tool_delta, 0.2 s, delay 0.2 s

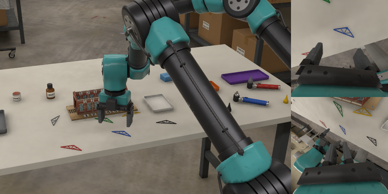R -25 610 1418, -36 78 -52, 66 60 44, 20. L -90 713 1258, 0 100 0, 97 0 -24, 87. Camera 784, 1 45 90, 100 -1 0

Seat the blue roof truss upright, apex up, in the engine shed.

R537477508521499492500 L529513524501501521500
